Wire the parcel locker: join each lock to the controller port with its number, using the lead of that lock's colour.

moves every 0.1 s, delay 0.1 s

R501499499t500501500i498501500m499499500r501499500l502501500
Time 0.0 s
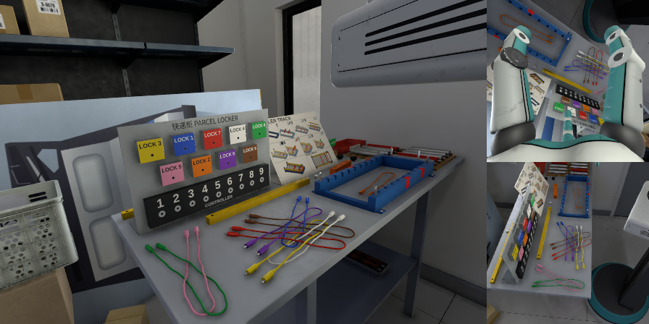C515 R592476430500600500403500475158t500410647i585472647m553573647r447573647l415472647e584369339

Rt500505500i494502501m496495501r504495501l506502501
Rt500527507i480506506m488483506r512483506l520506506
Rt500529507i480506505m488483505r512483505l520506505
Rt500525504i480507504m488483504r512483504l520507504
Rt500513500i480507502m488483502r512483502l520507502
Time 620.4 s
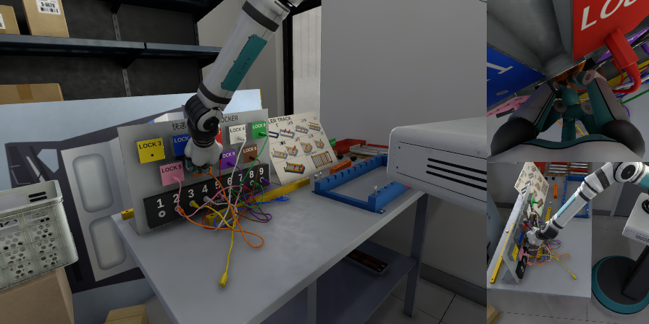C515 R462557436483574565565559451025t500516622i510496645m485479574r513485597l489496645e540442360

Rt500511480i504490502l496493502
hold
R502499500
R506501495
R508503491500500500500t500511482i507504501l494503500
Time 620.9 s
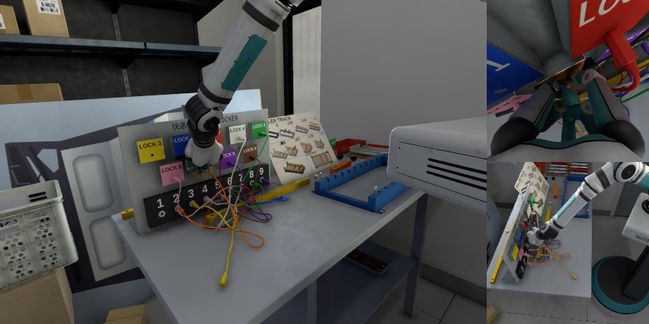C515 R462557436483574565565559451025t500517621i511493645m485479574r513485597l489494646e540442360

R510503489t500511481i511511501l494507500
R511503488t500512480i505509500l498505500
R510502489i499501500
R507501493t500511483i496497500l502499500
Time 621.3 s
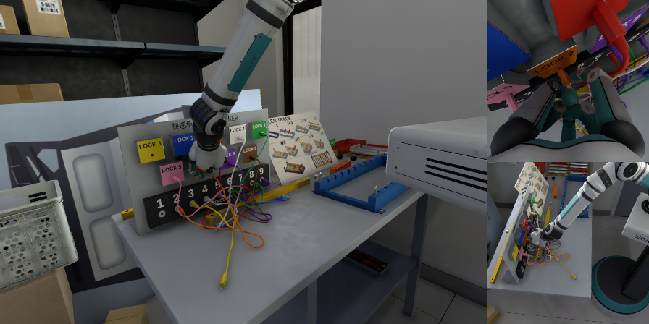C515 R466559432483574565565559451025t500517621i520499647m485479574r513485597l483497647e541440358

R503500497i497497500
Ri498498500l501499500
hold
R502499498t500511481
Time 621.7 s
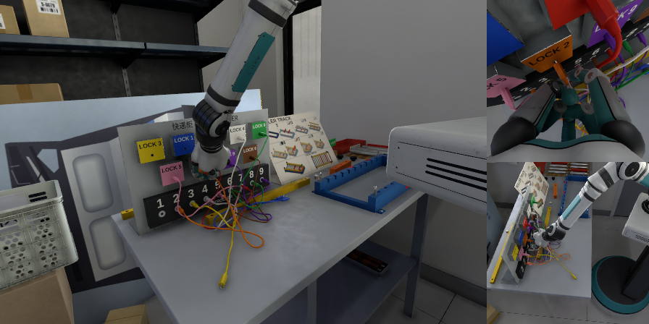C515 R467560430483574565565558451025t500517622i516495647m485479574r513485597l484495647e541439358

R503499497t500511480
R502499498500500499500
Rt500511483
hold
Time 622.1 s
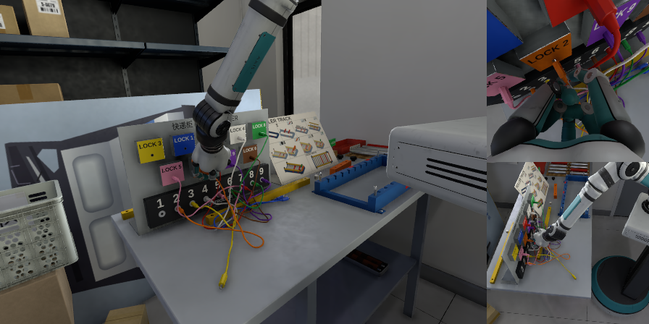C515 R468560430483574565565558451025t500517620i516495647m485479574r513485597l484495647e541439357

R502499499
Rt500511482i496501500l506502500
Rt500511481i492503499l508502499
Rt500511480i491503498l509503498
hold
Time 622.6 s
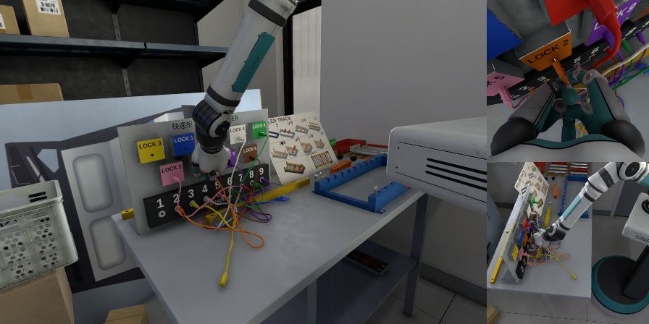C515 R468560430483574565565558451025t500517622i513496647m485479574r513485597l488496647e541439357

Rt500511483i495502498l505502498
Ri492502497l508502497
Ri489503495l511502495
Ri487503494l513502494
